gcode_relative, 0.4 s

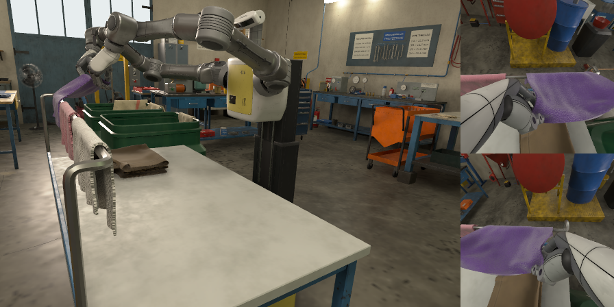R 710 -275 1172, -33 59 -74, 89 -7 -45, 0, tips 19 53 131, 20 64 136, 4 57 134, -11 55 131. L 699 -39 1173, -28 -61 -74, -88 -15 45, 0, tips 18 -47 133, 25 -61 135, 5 -55 135, -11 -53 131. Base. Camera 880 1209 1236, -49 -83 -26, -86 50 4

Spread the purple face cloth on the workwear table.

T1 G91 G1 X2.2 Y0.0 Z-1.3
T2 G91 G1 X2.1 Y-0.1 Z-1.2
M100 (base) -8.7 0.0 0.0
